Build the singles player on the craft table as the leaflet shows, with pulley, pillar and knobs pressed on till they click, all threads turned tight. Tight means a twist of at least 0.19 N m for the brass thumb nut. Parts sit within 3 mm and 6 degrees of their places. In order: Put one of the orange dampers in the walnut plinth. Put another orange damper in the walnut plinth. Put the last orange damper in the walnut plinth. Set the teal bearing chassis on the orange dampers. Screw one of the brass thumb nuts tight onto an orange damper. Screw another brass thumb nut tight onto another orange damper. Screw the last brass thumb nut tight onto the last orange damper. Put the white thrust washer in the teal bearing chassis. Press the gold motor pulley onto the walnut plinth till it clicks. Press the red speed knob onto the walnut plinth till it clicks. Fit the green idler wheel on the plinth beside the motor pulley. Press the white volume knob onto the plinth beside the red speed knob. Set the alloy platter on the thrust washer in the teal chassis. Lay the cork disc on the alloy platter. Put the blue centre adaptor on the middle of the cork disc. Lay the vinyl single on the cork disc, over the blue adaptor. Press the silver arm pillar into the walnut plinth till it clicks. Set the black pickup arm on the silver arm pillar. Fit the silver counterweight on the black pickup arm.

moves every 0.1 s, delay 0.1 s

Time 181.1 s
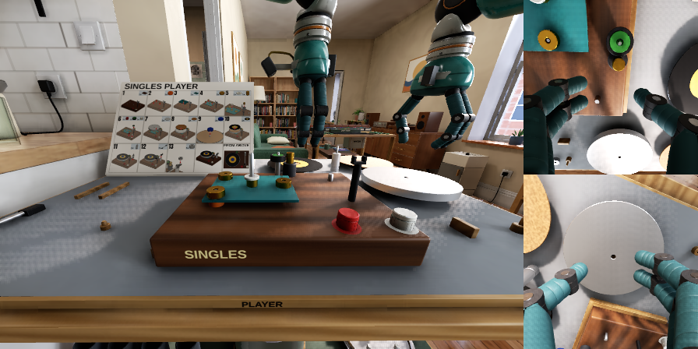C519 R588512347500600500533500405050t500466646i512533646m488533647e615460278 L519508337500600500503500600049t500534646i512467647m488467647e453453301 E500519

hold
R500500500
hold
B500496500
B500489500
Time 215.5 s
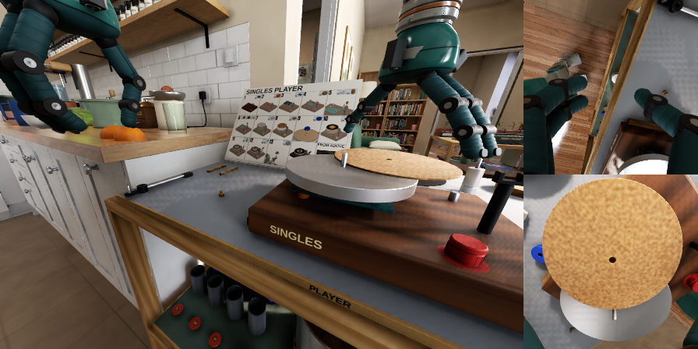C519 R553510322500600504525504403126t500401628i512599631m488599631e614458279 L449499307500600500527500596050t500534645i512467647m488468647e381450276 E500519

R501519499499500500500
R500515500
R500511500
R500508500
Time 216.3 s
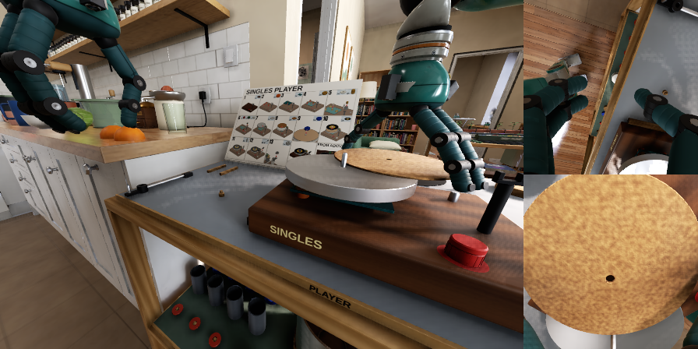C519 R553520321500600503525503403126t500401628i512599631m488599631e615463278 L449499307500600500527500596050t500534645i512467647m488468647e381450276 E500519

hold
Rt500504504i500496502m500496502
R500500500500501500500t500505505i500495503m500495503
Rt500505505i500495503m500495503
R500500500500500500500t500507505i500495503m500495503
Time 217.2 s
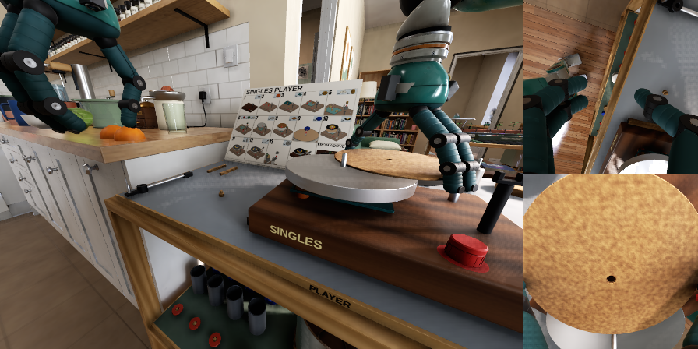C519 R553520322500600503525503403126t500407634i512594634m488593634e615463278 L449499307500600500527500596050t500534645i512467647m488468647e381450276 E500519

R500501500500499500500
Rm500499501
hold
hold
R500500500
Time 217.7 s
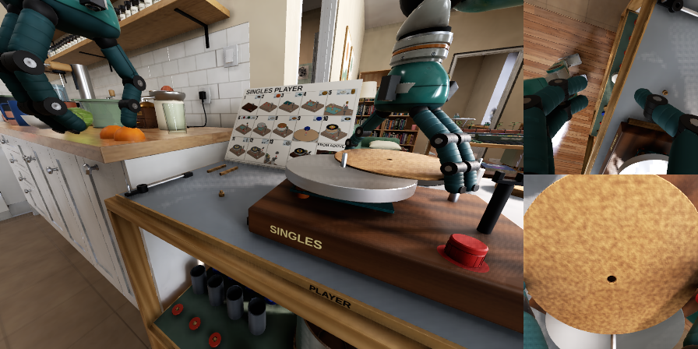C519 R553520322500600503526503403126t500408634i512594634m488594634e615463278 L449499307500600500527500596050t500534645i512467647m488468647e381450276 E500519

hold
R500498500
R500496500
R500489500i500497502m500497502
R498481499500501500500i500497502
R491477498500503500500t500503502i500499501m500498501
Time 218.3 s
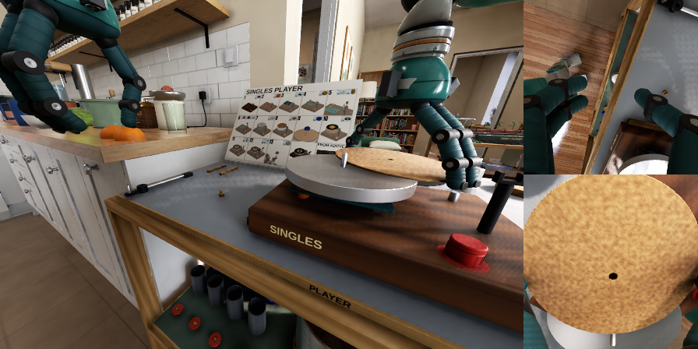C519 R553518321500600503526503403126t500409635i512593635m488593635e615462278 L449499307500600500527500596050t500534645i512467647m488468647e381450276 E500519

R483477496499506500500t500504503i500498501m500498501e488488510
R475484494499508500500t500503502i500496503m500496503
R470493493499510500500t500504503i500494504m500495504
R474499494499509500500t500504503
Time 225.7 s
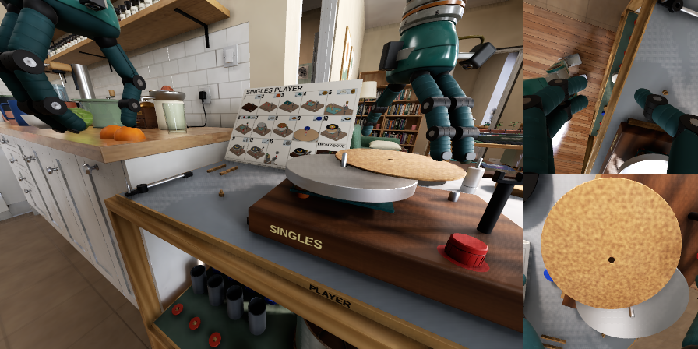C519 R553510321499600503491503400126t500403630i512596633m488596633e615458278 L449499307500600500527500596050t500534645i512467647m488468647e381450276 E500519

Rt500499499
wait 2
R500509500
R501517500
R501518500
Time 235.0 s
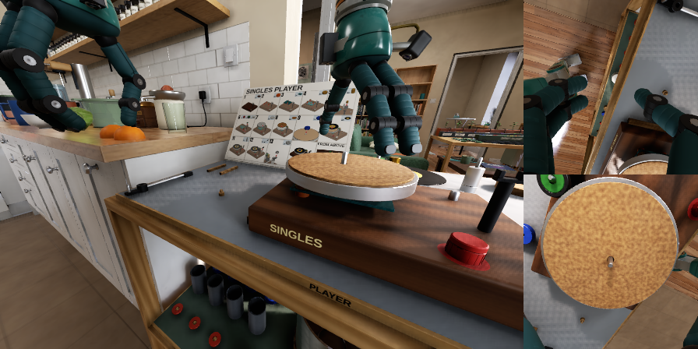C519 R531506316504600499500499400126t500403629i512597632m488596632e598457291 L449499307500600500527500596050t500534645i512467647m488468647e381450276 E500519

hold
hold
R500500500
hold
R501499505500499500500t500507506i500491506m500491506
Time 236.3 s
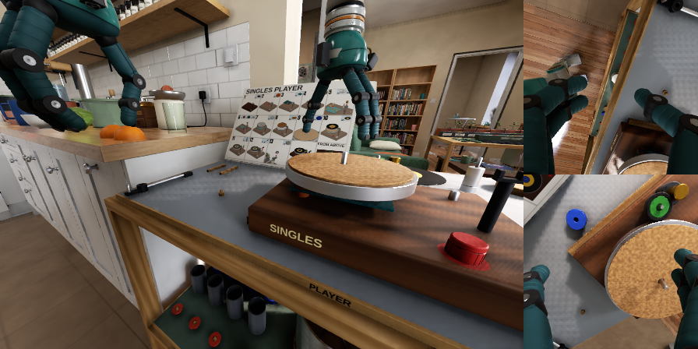C519 R536507343502600500550499413126t500426645i512571646m488572646e589460296 L449499307500600500527500596050t500534645i512467647m488468647e381450277 E500519

R504526536501471501500t500504500i500488500m500488500
R503531528501473501500t500507500i500489500m500489500
R502532518501476501500t500510500i500489500m500489500
R501529510501483501500t500510500i500489500m500489500
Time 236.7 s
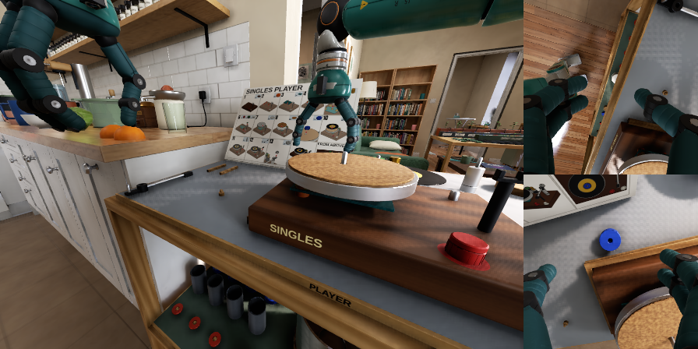C519 R537517356501600499577499437109t500432646i512558647m488558647e583464298 L449499307500600500527500596050t500534645i512467647m488468647e381450276 E500519

R500523504501492501500t500509500i500489500m500489500
R500515502t500508500i500489500m500489500
R500507500t500508500i500489500m500489500
Rt500509500i500488500m500488500
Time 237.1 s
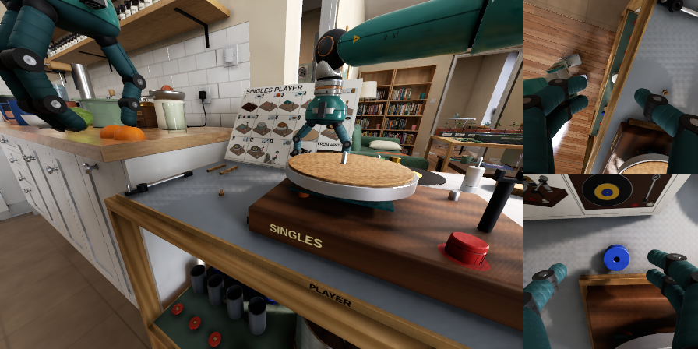C519 R538527359500600500587500450081t500445646i512544647m488544647e582470299 L449499307500600500527500596050t500534645i512467647m488468647e381450276 E500519

R500500500t500510500i500488500m500488500
Rt500510500i500495500m500494500
Rt500510500i500495500m500495500
Rt500509500i500496500m500496500
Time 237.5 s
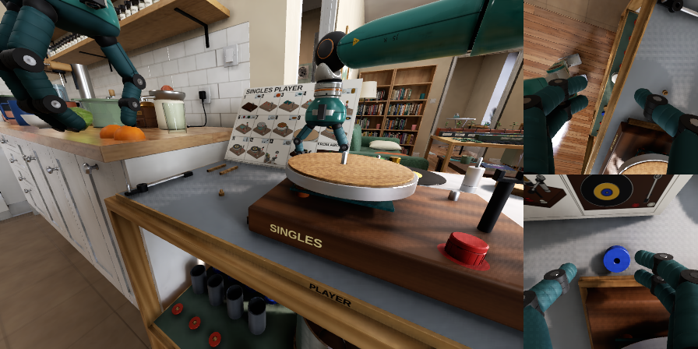C519 R538527358500600500586500450060t500455646i512533647m488533647e582470299 L449499307500600500527500596050t500534645i512467647m488468647e381450276 E500519

Rt500511500
Rt500503499i500496499m500496499
Rt500504499i500496499m500496499
Rt500503499i500499499m500499499
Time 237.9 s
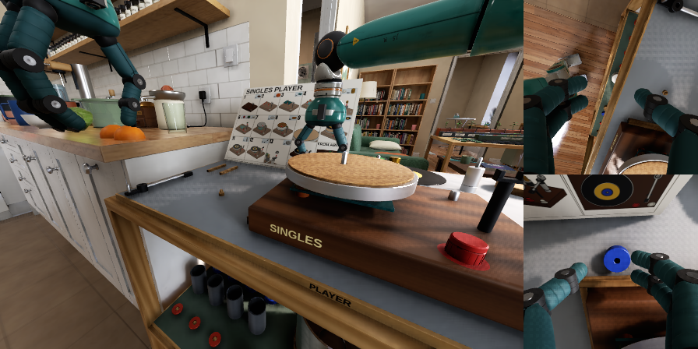C519 R538527358500600500586500450044t500466646i512528646m488528646e582470299 L449499307500600500527500596050t500534645i512467647m488468647e381450276 E500519

Rt500506499i500498500m500498500
Rt500503500i500502500m500502500
hold
hold
R501505497
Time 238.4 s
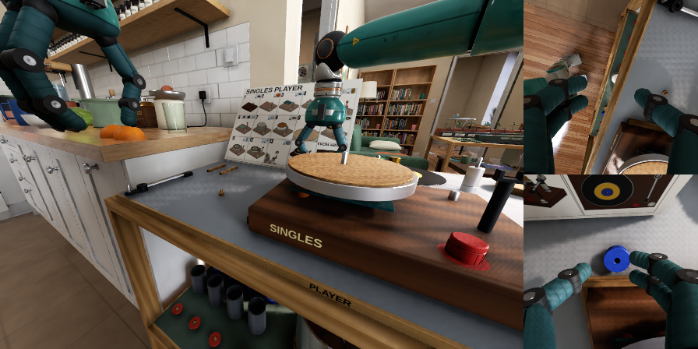C519 R538527358500600500586500450040t500470645i512528646m488528646e582470299 L449499307500600500527500596050t500534645i512467647m488468647e381450276 E500519

R502513493
R502517493
R502515496
R501513499
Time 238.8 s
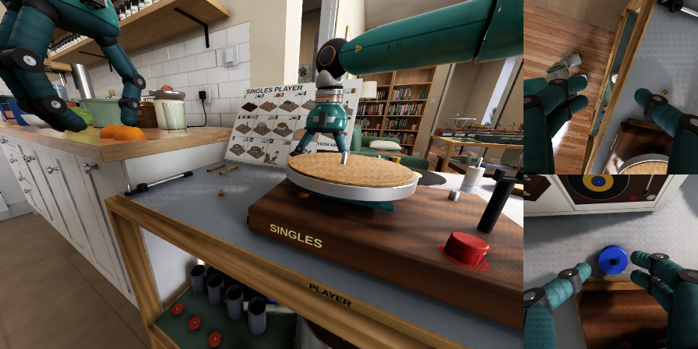C519 R538532356500600500586500450041t500470645i512529646m488529646e584472298 L449499307500600500527500596050t500534645i512467647m488468647e381450277 E500519

R500511500
R499507500
R500503500
hold
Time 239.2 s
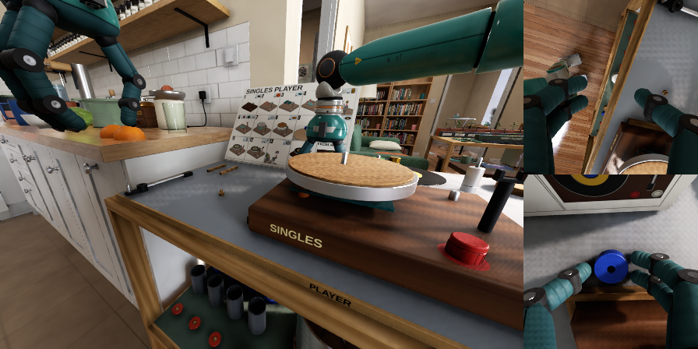C519 R539536356500600500586500450041t500470645i512529646m488529646e584474298 L449499307500600500527500596050t500534645i512467647m488468647e381450276 E500519

hold
R500501500
Ri500501501m500500501
R500502500
hold
R500502500
hold
Rt500504500i500496500m500496500
R500501500500501500500i500495500m500495500
Rt500505500m500495500
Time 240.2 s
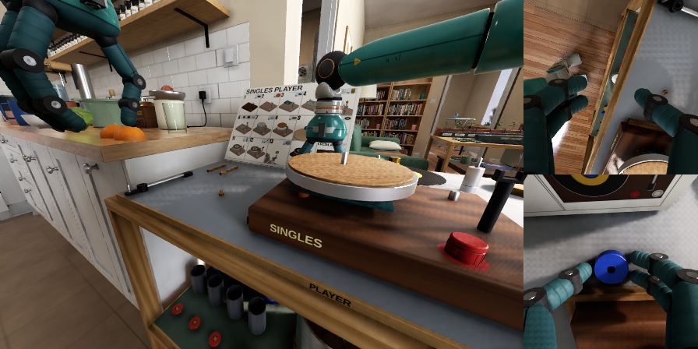C519 R539536356500600500586500450039t500472645i512528647m488528647e584474298 L449499307500600500527500596050t500534645i512467647m488468647e381450277 E500519

Rt500504500i500495500m500495500
R499501500500499501500t500504500i500495500m500494500
Rt500499500i500499500
Rt500499500m500494500
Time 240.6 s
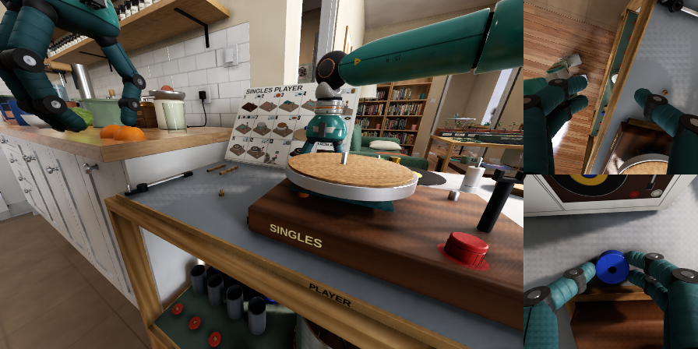C519 R539536356500600500586500450032t500475646i512524647m488524647e584474298 L449499307500600500527500596050t500534645i512467647m488468647e381450277 E500519

Rt500503499i500497499m500498499
Rt500509498i500495499m500495499
R500501501500500500500t500512497i500491498m500492498
Rt500511497m500491498
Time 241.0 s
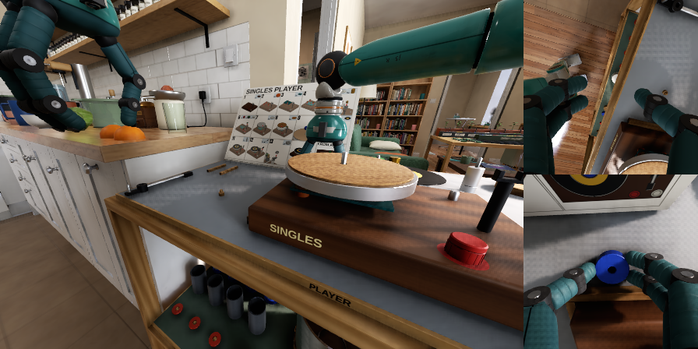C519 R539536356500600500586500450030t500477645i512524647m488524647e584474298 L449499307500600500527500596050t500534645i512467647m488468647e381450277 E500519

R500500500i500490497m500490497
R500499500t500510497
R500496500
R500487500m500492498
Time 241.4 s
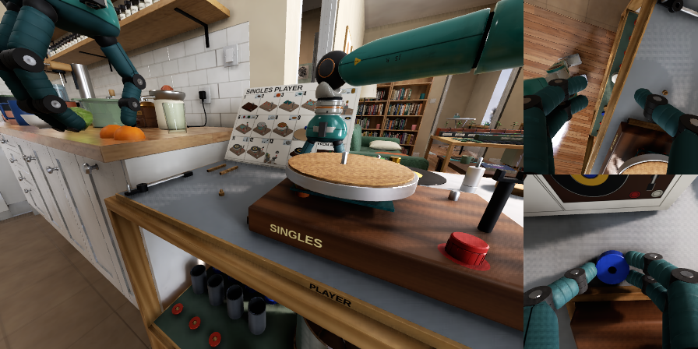C519 R539536356500600500586500450029t500477645i512523646m488523647e584474298 L449499307500600500527500596050t500534645i512467647m488468647e381450276 E500519

R500478499
R499467495
R498458489
R496457478
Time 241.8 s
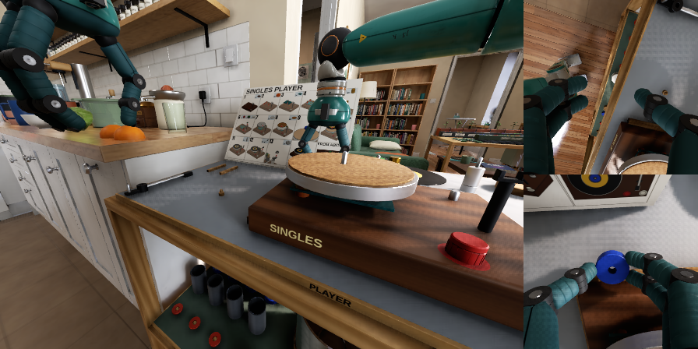C519 R538525355500600500586500450029t500477645i512523646m488523647e585470298 L449499307500600500527500596050t500534645i512467647m488468647e381450276 E500519

R495461469
R494467461e517481492
R492473456499500499500
R492479453
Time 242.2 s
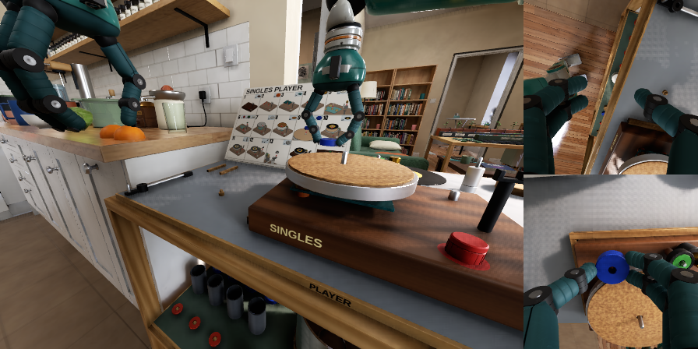C519 R535509341500600501586501449029t500477645i512523646m488523647e592461295 L449499307500600500527500596050t500534645i512467647m488468647e381450276 E500519

R491483453
R493486457
R493489463
R494495471
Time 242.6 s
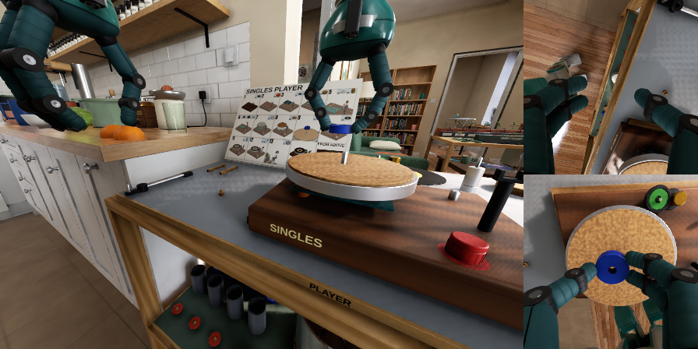C519 R531501322500600501586500449029t500477645i512523646m488523647e597457292 L449499307500600500527500596050t500534645i512467647m488468647e381450277 E500519

R496501479
R498502490
R499501497
hold
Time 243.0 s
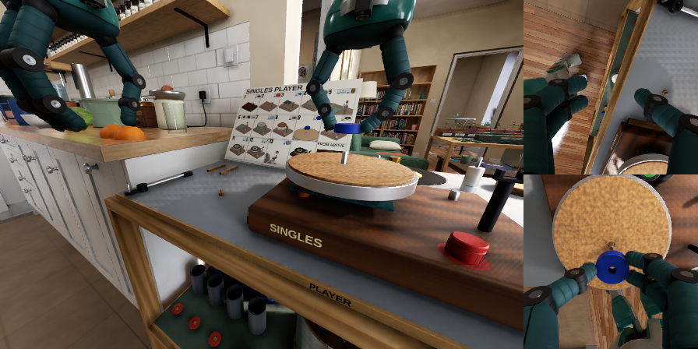C519 R530501314500600500586500449029t500477645i512523646m488523647e598456291 L449499307500600500527500596050t500534645i512467647m488468647e381450276 E500519

R500500500
R501501501
R503507505
R504514508
R503515506
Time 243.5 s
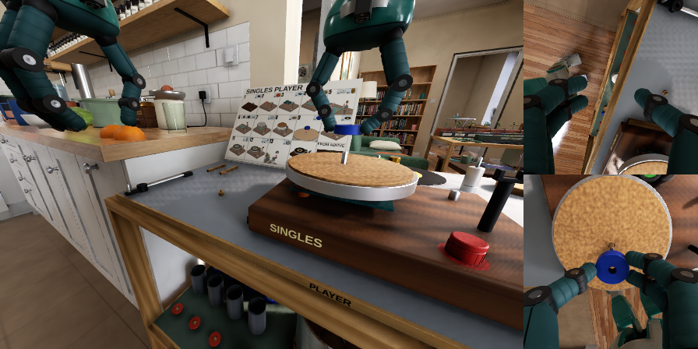C519 R530503316500600500586500449029t500477645i512523646m488523647e599458291 L449499307500600500527500596050t500534645i512467647m488468647e381450277 E500519

R502513503
R500511501
R500509500
hold
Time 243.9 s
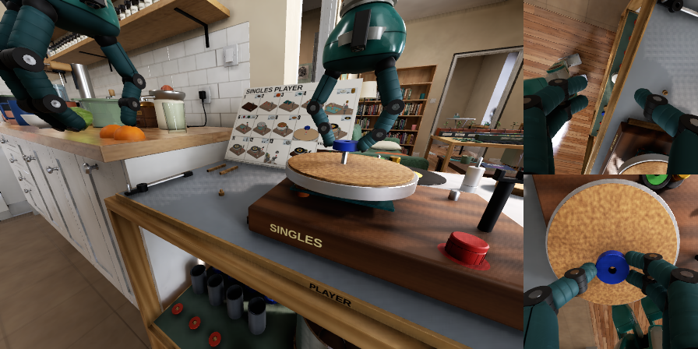C519 R531508317500600500586500450029t500477645i512523646m488523647e599460291 L449499307500600500527500596050t500534645i512467647m488468647e381450277 E500519

R500501500
hold
hold
R500504500
R500509500
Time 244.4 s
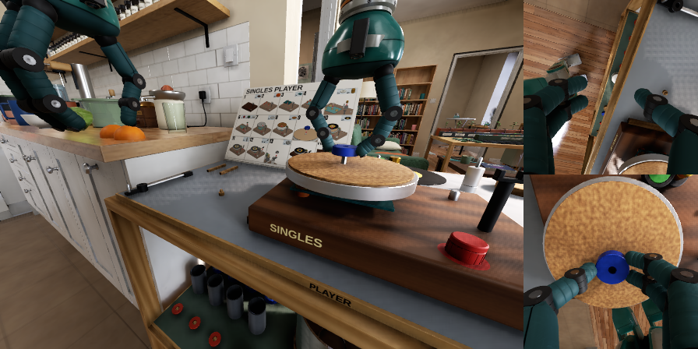C519 R531509317500600500586500450029t500477645i512523646m488523647e600460291 L449499307500600500527500596050t500534645i512467647m488468647e381450277 E500519

R500510500
R500507500
R500504500
hold
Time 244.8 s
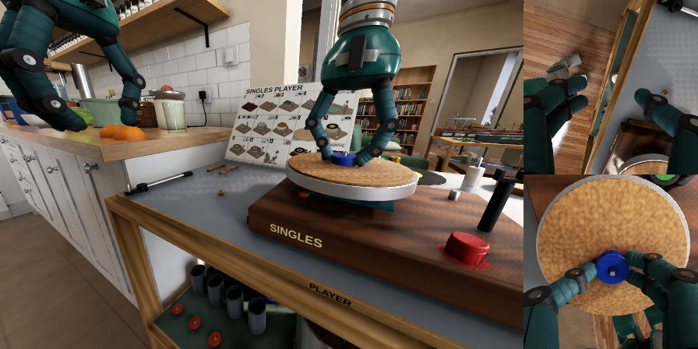C519 R531513317500600500586500450029t500477645i512523646m488523647e600462291 L449499307500600500527500596050t500534645i512467647m488468647e381450277 E500519

hold
R500501500t500506498i500496499m500496499
R500500500t500499500i500500501m500499500
Rt500498500i500502500m500502500
R500499500t500498500i500503500m500503500
R500497500t500497500i500504500m500504500
R500494500t500492500i500508500m500507500
R500489500t500485500i500515500m500515500
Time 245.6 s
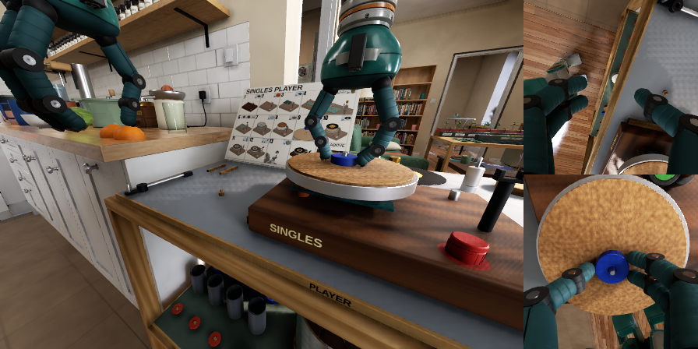C519 R531512317500600500586500450035t500474645i512526647m488526647e600462291 L449499307500600500527500596050t500534645i512467647m488468647e381450277 E500519

R502484502t500478500i500522500m500521500
R511477509500504500500t500474500i500526500m500526500
R520474516500510500500t500473500i500527500m500527500
R530485523500518500500t500473500i500524500m500524500
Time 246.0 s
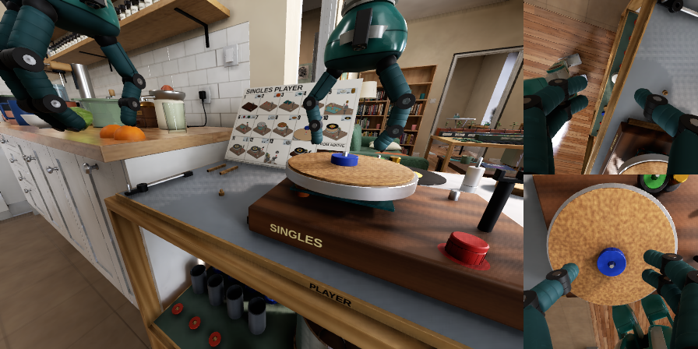C519 R534504319500600500584500446086t500448646i512551647m488551648e601457289 L449499307500600500527500596050t500534645i512467647m488468647e381450277 E500519

R536500528500525500500t500476496i500527494m500528494e516495488
R538512530499528500500t500476490i500528488m500528488
R537516530500528500500t500473482i500530483m500530483
R536519529500528499500t500476482i500523485m500522485
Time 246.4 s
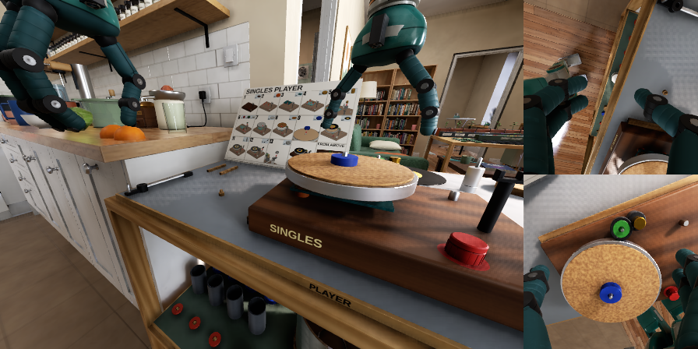C519 R548503329500600499563500422126t500421643i512580643m488580643e606457285 L449499307500600500527500596050t500534645i512467647m488468647e381450276 E500519

R536519529500528500500t500485488
R537519529500528500500t500494494
R537519530500528500500m500503498
R536519530500528500500
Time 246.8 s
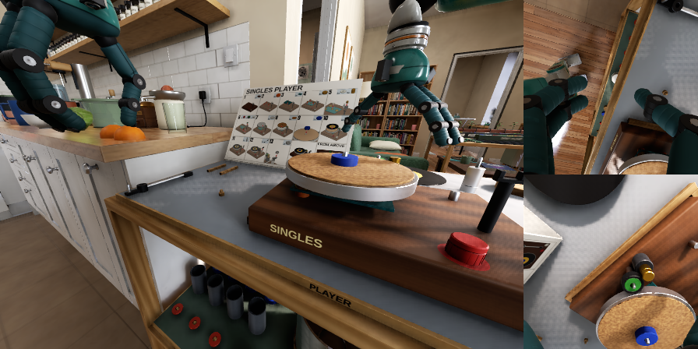C519 R564512341500600499526499403126t500398626i512601629m488599631e609460283 L449499307500600500527500596050t500534645i512467647m488468647e381450276 E500519

R536519529500528499500
R536520529500528499500
R535520528500527500500
R530518525501524500500
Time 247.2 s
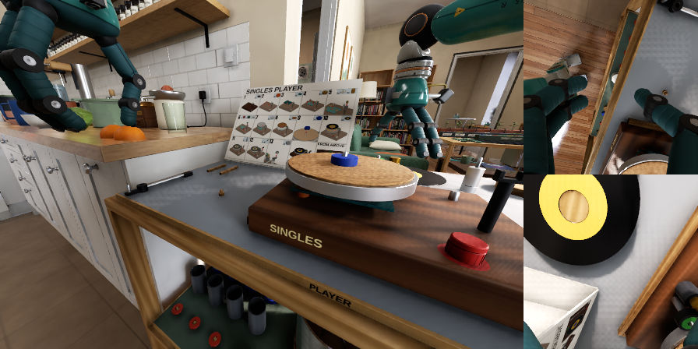C519 R581520353500600498483498401126t500398625i512601629m488602629e607464285 L449499307500600500527500596050t500534645i512467647m488468647e381450276 E500519

R526517521501521500500
R519515516500515500500
R512513511500510499500
R506508505501505499500
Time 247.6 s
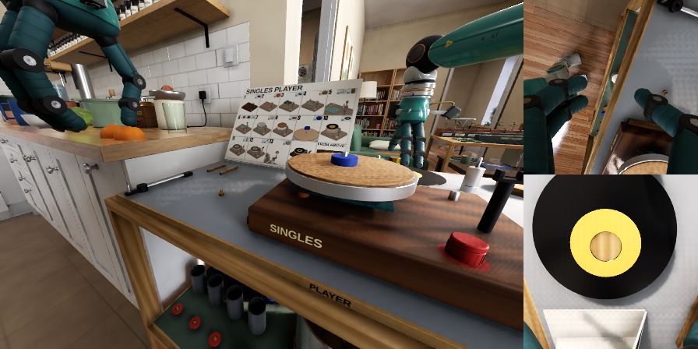C519 R592528362499600498454498411126t500398625i512601629m488602629e602468289 L449499307500600500527500596050t500534645i512467647m488468647e381450276 E500519

R502503501
R500500500500500500500
hold
hold
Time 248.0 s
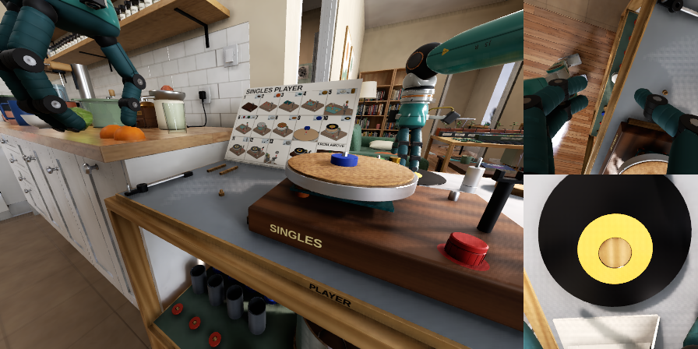C519 R594530363499600499450499414126t500398625i512601629m488602629e601469290 L449499307500600500527500596050t500534645i512467647m488468647e381450277 E500519

hold
hold
R503507495
R505514491
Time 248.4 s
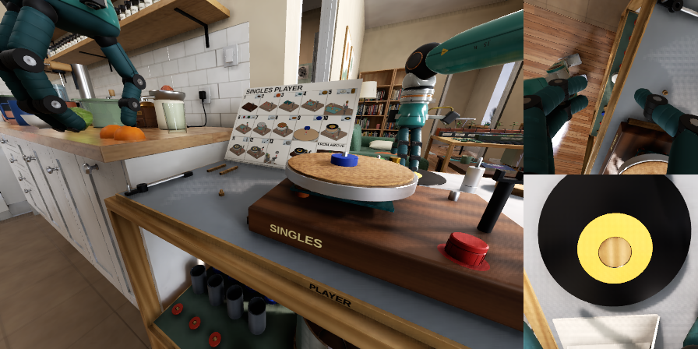C519 R594531362500600499450499413126t500398625i512601629m488602629e602469289 L449499307500600500527500596050t500534645i512467647m488468647e381450276 E500519

R505517493
R502515497
R499512499
R499509500
